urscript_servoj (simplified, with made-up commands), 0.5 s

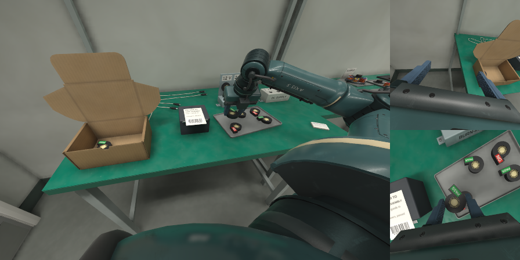R joints 68 83 -52 123 -104 96 64, 408 -403 85, 34 -18 -92, -47 -88 0, 48. L joints 84 77 -59 99 -76 56 -13, 545 341 232, 72 -48 -50, -56 -83 -1, 110. Torso joints 253. Base. Head -31 40. Camera 102 -43 370, 66 -39 -65, -51 -86 0
right: servoj([1.1799, 1.4530, -0.9052, 2.1475, -1.8203, 1.6680, 1.1159])
right: rq_move(143)
left: servoj([1.4716, 1.3438, -1.0351, 1.7355, -1.3214, 0.9812, -0.2184])
left: rq_move(0)
set_torso([0.253])
set_base([0.000, 0.000, 0.0000])
set_head([-0.5355, 0.7046])

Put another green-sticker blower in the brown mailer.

right: servoj([1.3898, 1.0446, -1.0432, 2.1049, -1.8740, 1.8758, 1.3363])
right: rq_move(152)
left: servoj([1.4648, 1.3487, -1.0370, 1.7400, -1.3192, 0.9728, -0.2220])
set_torso([0.255])
set_base([0.000, 0.000, -0.0002])
set_head([-0.5342, 0.7042])
